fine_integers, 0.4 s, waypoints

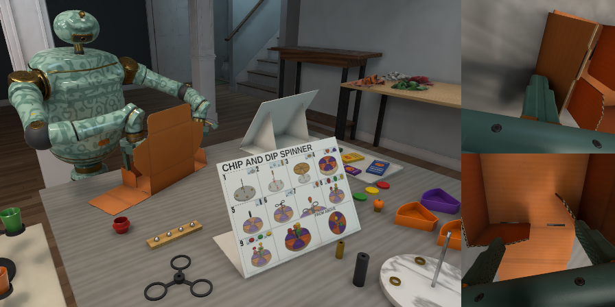R 494 -103 86, 1 1 -100, 98 22 1, 92. L 500 221 47, -2 -30 -95, -5 -95 30, 0. Base. Camera 1381 -859 617, -49 78 -39, 85 53 -1
49409,-10339,8625,19590,24551,163,9171,49972,22127,4696,28341,-729,-125,0,0,0,0

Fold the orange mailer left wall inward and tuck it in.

49207,-10451,7186,19674,24644,-52,9356,49959,20562,7051,28152,-711,-60,1500,-7,11,2
